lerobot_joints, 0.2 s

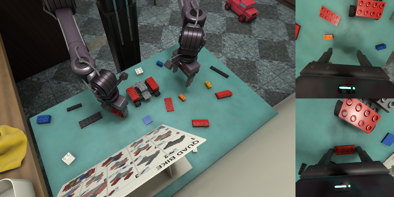R joints -24 2 9 105 -32 -79 -96, 309 -251 13, 0 0 -100, 87 49 0, 79. L joints -8 4 -28 102 -18 -92 -45, 350 52 66, 0 1 -100, -100 2 0, 80. Torso joints 820. Base. Camera 627 -283 644, -41 24 -88, 54 84 -2
{"right_j1.pos": -24.5, "right_j2.pos": 2.0, "right_j3.pos": 9.1, "right_j4.pos": 105.1, "right_j5.pos": -31.8, "right_j6.pos": -79.2, "right_j7.pos": -95.5, "right_grip.pos": 72, "left_j1.pos": -8.4, "left_j2.pos": 4.3, "left_j3.pos": -27.7, "left_j4.pos": 101.7, "left_j5.pos": -18.2, "left_j6.pos": -92.4, "left_j7.pos": -44.9, "left_grip.pos": 72, "t1.pos": 820.1, "forward.pos": 0.0, "left.pos": 0.0, "turn_left.pos": 0.0}

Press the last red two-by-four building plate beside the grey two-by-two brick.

{"right_j1.pos": -24.5, "right_j2.pos": 2.0, "right_j3.pos": 9.1, "right_j4.pos": 104.9, "right_j5.pos": -31.8, "right_j6.pos": -79.1, "right_j7.pos": -95.5, "right_grip.pos": 72, "left_j1.pos": 0.1, "left_j2.pos": -0.2, "left_j3.pos": -31.7, "left_j4.pos": 90.7, "left_j5.pos": -21.4, "left_j6.pos": -90.9, "left_j7.pos": -49.1, "left_grip.pos": 72, "t1.pos": 820.2, "forward.pos": 0.0, "left.pos": 0.0, "turn_left.pos": 0.0}
